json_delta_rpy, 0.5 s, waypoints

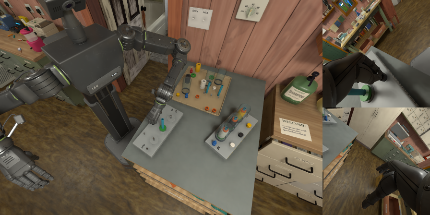R 324 -383 1173, 0 0 -100, 100 0 0, 81, tips 13 -10 103, 18 89 104, 3 90 105, -11 90 102, -24 88 86. L 355 68 924, 0 0 -100, 0 100 0, 0, tips 13 -34 104, 20 -42 105, 5 -42 105, -8 -34 55, -18 -33 49. Base. Camera 697 -198 1651, -41 41 -81, 75 67 -4

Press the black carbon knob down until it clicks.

{"right": {"position": {"x": -0.3, "y": 0.0, "z": 0.1}, "rotation": {"roll": -0.1, "pitch": 0.0, "yaw": 0.0}, "thumb": {"thumb_x": 0.0, "thumb_y": 0.1, "thumb_z": 0.0}}, "left": {"position": {"x": 0.4, "y": 0.8, "z": -9.6}, "rotation": {"roll": 0.1, "pitch": 0.0, "yaw": 0.0}, "thumb": {"thumb_x": 0.9, "thumb_y": -11.6, "thumb_z": -4.1}, "index": {"index_x": -2.0, "index_y": 5.5, "index_z": -2.2}, "middle": {"middle_x": 0.1, "middle_y": 6.4, "middle_z": -2.8}, "ring": {"ring_x": 0.0, "ring_y": 0.0, "ring_z": -4.1}, "little": {"little_x": 0.4, "little_y": -0.5, "little_z": -2.8}}, "base": {"forward": 0.1, "left": -0.1, "turn_left": 0.0}}
